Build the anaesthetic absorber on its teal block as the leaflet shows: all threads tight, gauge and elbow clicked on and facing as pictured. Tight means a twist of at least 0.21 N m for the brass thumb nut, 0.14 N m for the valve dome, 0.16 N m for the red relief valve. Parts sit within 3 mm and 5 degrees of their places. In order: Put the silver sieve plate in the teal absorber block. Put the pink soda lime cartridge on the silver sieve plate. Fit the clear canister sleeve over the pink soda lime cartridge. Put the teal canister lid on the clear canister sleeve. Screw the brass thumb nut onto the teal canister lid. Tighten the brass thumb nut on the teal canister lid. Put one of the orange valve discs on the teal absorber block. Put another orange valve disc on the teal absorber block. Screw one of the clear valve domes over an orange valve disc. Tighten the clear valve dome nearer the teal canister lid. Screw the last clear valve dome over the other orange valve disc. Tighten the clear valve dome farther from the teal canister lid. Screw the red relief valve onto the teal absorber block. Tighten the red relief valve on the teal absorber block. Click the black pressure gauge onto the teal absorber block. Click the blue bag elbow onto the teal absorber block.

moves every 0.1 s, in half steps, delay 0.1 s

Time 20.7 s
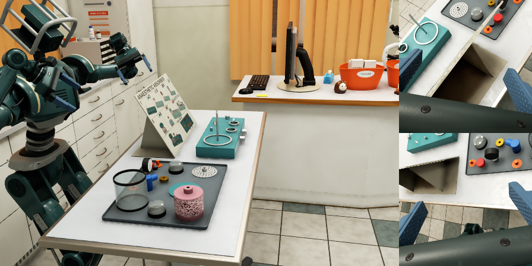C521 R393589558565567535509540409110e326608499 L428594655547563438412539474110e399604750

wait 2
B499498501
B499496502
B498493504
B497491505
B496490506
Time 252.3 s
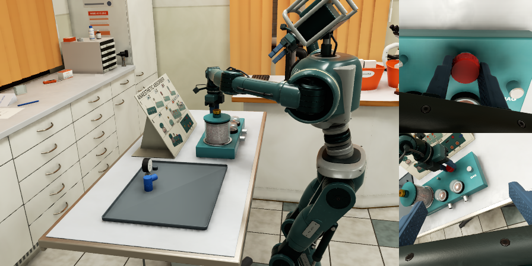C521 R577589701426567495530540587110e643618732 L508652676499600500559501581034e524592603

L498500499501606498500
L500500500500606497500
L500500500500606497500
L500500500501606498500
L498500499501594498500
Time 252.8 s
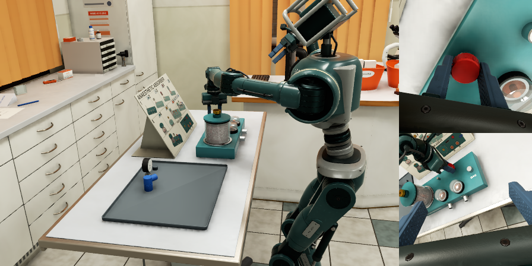C521 R577589701426567495530540587110e643618732 L508653676498600500599501483034e524592602

L498500499500578497500
L498500499500566497500
L500500500500556497500
L498500499500546497500
L498500499500534497500
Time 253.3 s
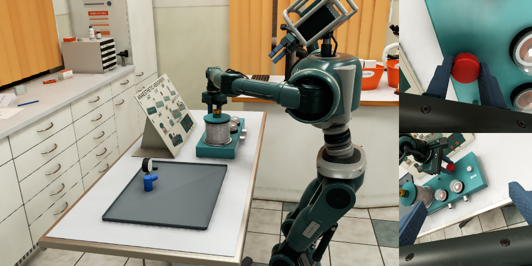C521 R577589701426567495530540587110e643618732 L508653676499600500575501434034e524593602

L498500499500520497500
hold
hold
L498500499498500499510
hold
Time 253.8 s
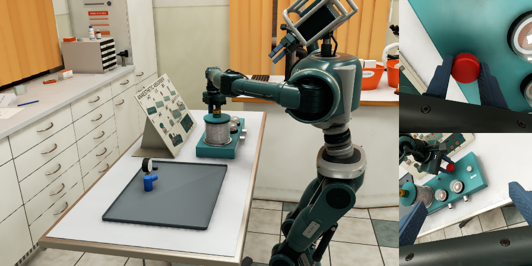C521 R577589701426567495530540587110e643618732 L508653676499600501566501425035e524593602

hold
hold
hold
hold
L500474500
L498448496
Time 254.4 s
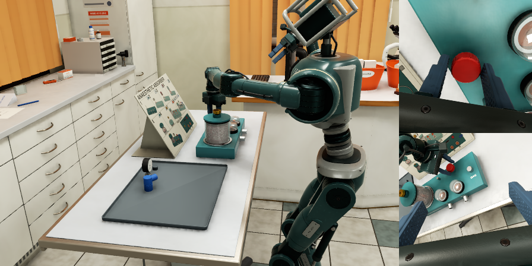C521 R577589701426567495530540587110e643618732 L508652675500600500566500425044e524592602

L489436481502492501500
L481440466503482500500
L474454456504474498500
L469472449504468498500
L466482444504464498500
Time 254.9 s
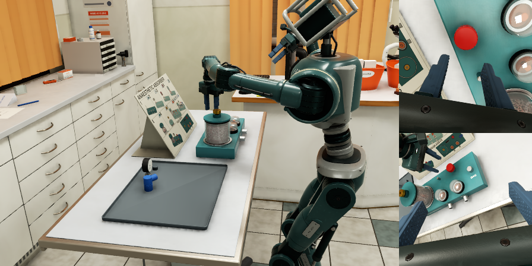C521 R577589701426567495530540587110e643618732 L503637666500600503579502439044e517584591

L467486440504464498500
L465486438504464498500
L464486440504464498500
L464488440504464498500
L463488437504464498500
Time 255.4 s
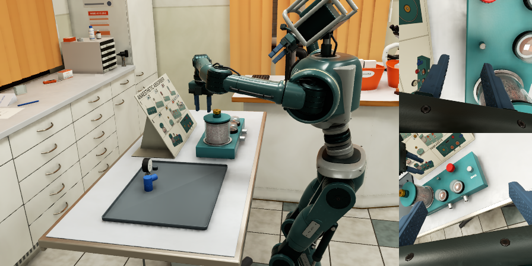C521 R577589701426567495530540587110e643618732 L493633649500600508595503470044e510582572

L463490434504464498500
L462492433506464499500e491492431
L460496432506464499500e494492434
L457498429504464498500
L457502426504464498500
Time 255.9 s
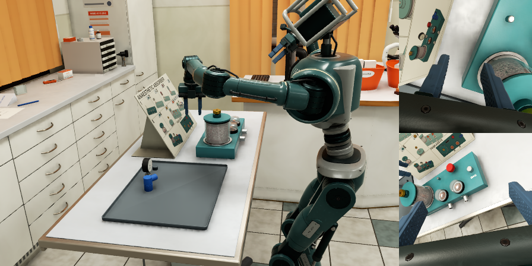C521 R577589701426567495530540587110e643618732 L483631633498599512600502501044e508581553

L457504426504464498500
L459506430504464498500
L462508436504464501500
L464508440503464503500
L467508445502464504532
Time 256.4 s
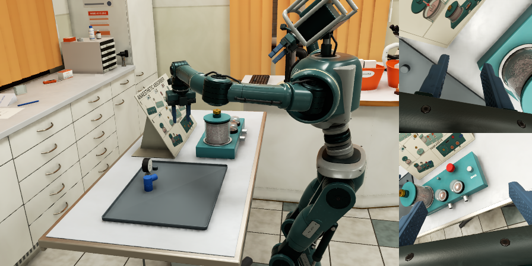C521 R577589701426567495530540587110e643618732 L472633614494599516594501535044e509583537

L469510446503464505500
L467510445503464505500
L466512444502466504500
L466512444502464504500
L464514443503464505500
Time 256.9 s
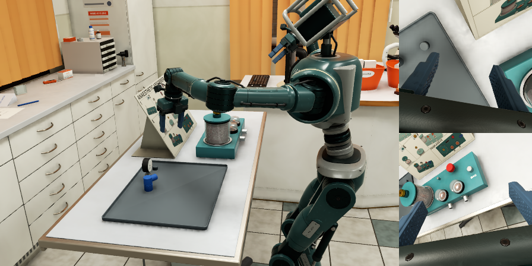C521 R577589701426567495530540587110e643618732 L461636597484598514574503567076e512585527

L465516441505464504500e512500469
L465516438505464504500e512504469
L464514440503464505500e510506475
L463520437502464504500
L463520437502464504500
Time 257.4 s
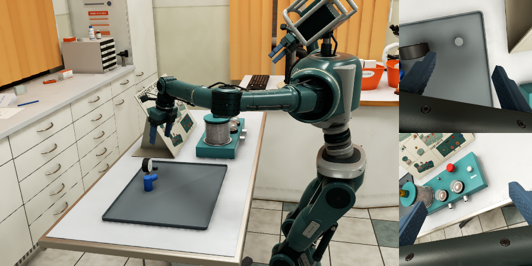C521 R577589701426567495530540587110e643618732 L451640580476596511547502588076e515586519

L463518437503466505500
L465520441503468505500
L472516452502472504500
L482510468502482501500
L491504482500490500500
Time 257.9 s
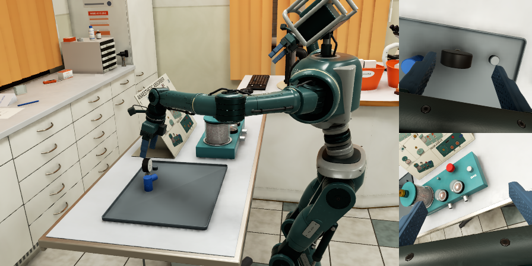C521 R577589701426567495530540587110e643618732 L443645566470595506521500598076e517589515

hold
hold
L500518500
L502534501
L500542500
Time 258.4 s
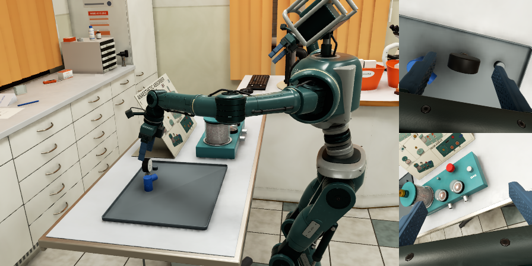C521 R577589701426567495530540587110e643618732 L443649566470595506520501598076e517590515

L500542500502500501500
L500540500
L500532500
L500518500
hold
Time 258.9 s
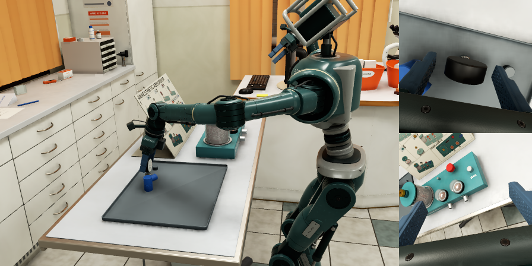C521 R577589701426567495530540587110e643618732 L443658566470595506520500598076e516594515

hold
hold
L502500501500500500490
hold
hold
hold
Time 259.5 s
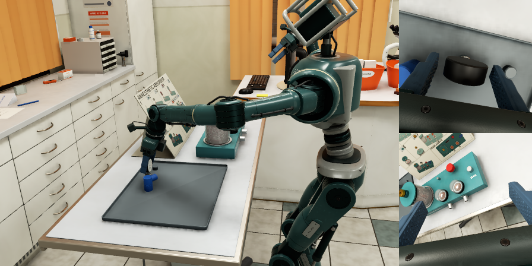C521 R577589701426567495530540587110e643618732 L443658566470595506520500598066e517594515

L500500500500500500460
L500500500500500500460
L500500500500500500460
L500500500500500500490
L500500500500500500490
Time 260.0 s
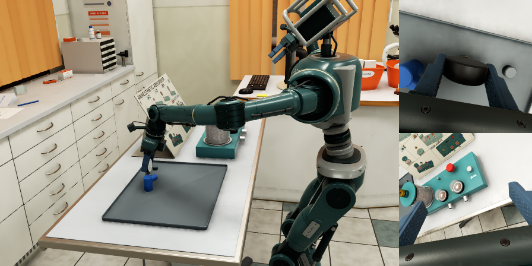C521 R577589701426567495530540587110e643618732 L443658566470595506520500598051e517594515

L500500500500500500490
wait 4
L500474503
L503446505
L515424520e504464498
L527418537e502460504
L539424557e496470512
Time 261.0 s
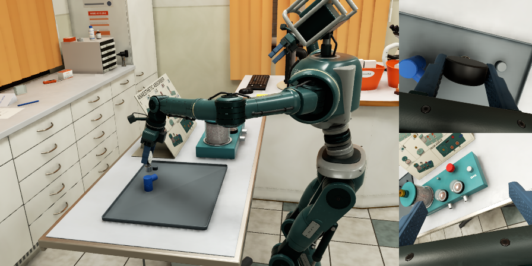C521 R577589701426567495530539587110e644617732 L446643570469595506520500598051e517587515

L549436570e492472519
L555448575
L555450575
L554448577
L555452578
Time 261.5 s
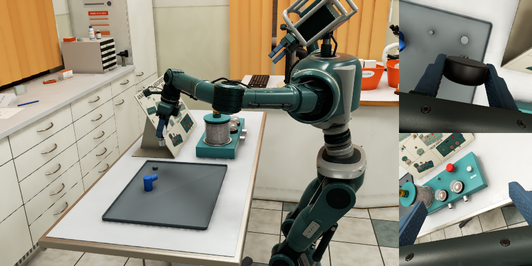C521 R577589701426567495530540587110e643618732 L461628590470595506520500598051e515580522

L558456581
L559462583
L559466583
L561472583e491470562
L560476585e494470567
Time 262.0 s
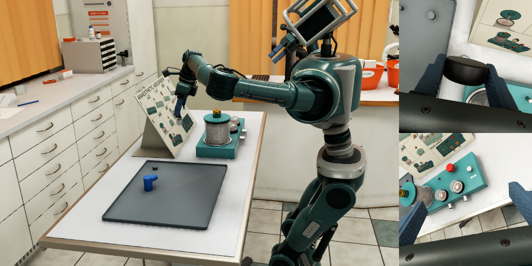C521 R577589701426567495530539587110e643617732 L476618610470595506520500598051e511573537

L562482586e496476572
L562490586
L562496586
L563500587500502500500
L562508586
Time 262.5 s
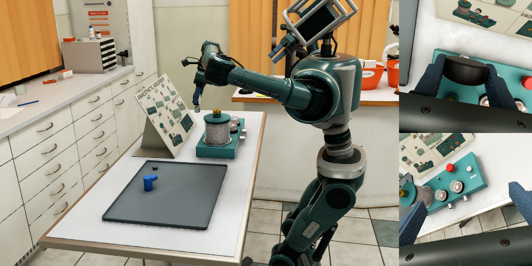C521 R577589701426567495530539587110e643617732 L495615636470595506520500598051e511568558

L558528581
L550550571
L535572549
L521584528
L510576510
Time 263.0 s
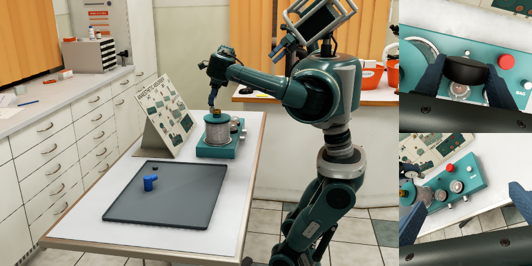C521 R577589701426567495530540587110e643617732 L507631653470595506520500598051e513574575

L503554503
L500526500
L500508500
hold
hold
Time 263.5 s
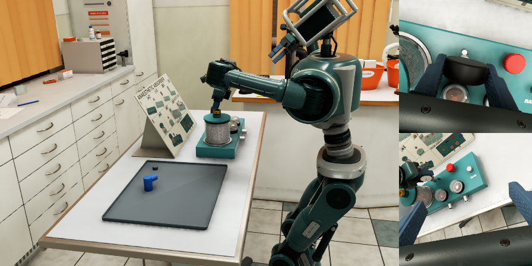C521 R577589701426567495530540587110e643618732 L507638653470595506520500598051e512578576

L490502500
L482506501500498500500
L483510502
L487510503
L494508501500500503500
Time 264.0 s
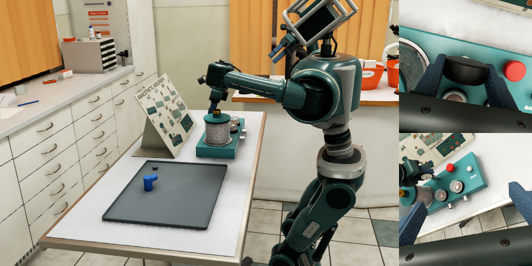C521 R577589701426567495530540587110e643618732 L503640653470595506520500598051e512579576

L500508500
L500510500
L500512500
L500512500
L498514499
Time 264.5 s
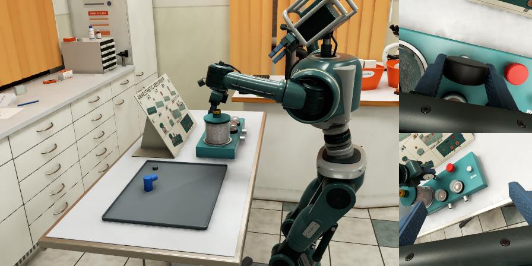C521 R577589701426567495530540587110e643618732 L503643653469595506520500598051e511580576

L498508499
hold
hold
L498508499
L498516499
L498520499
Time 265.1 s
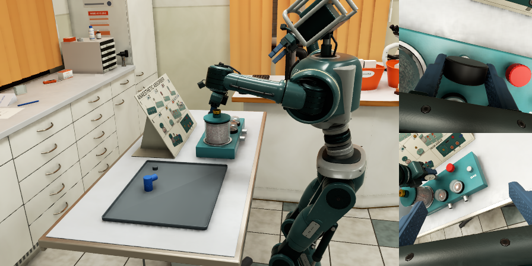C521 R577589701426567495530540587110e643618732 L503645653469595506520500598051e511582576

L500518500e500504503
L498526499e501506506
L498532499498500499500e499512504
L498532499e499512502
hold
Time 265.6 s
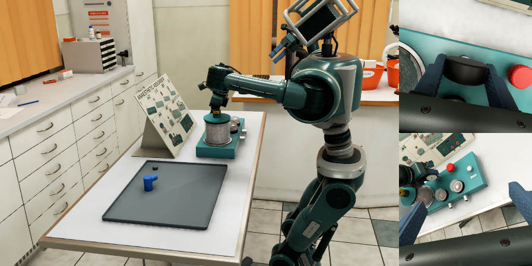C521 R577589701426567495530540587110e643618732 L503646654468595507519500598051e511581577

L500522497
L500512497
L500504497
L501496498
L501494498
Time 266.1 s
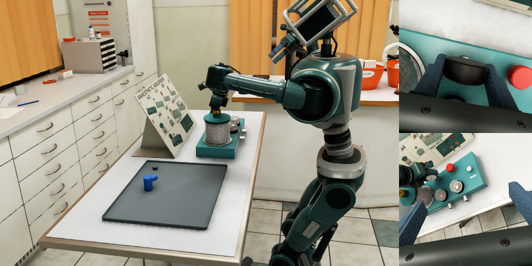C521 R577589701426567495530540587110e643618732 L503646654468595506519500598051e511581577

hold
hold
L500496497
L500500497498500499515
hold
hold
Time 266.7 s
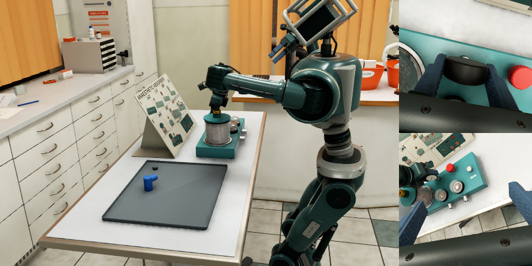C521 R577589701426567495530540587110e643618732 L503646653469595506519500598065e511581577

hold
hold
L502500501
hold
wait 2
L500474500
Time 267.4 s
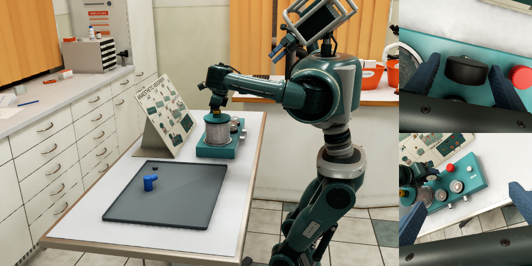C521 R577589701426567495530540587110e643618732 L503646653469595506519500598066e511581577

L498444499
L493420487
L486410473501502498500
L477426461501514498500
L474456453498526499488
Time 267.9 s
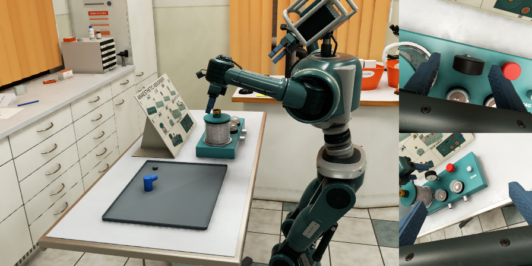C521 R577589701426567495530540587110e643618732 L501626648470595508524500597066e511572569

L468480444498532499500
L463492437498536499500
L461504427498538499500
L459510423500538497500
L457514419500536497500
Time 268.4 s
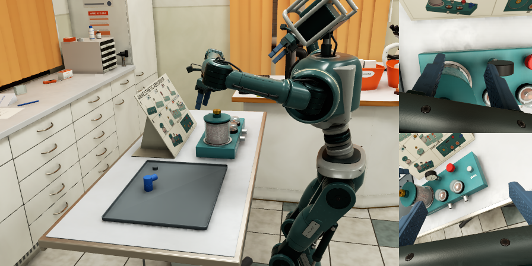C521 R577589701426567495530540587110e643618732 L490625630475595516555500584054e509575546

L456516418498536499500
L455518415500538500500e516522413
L455522412498538499500
L453524408498536499500
L452528410500536497500
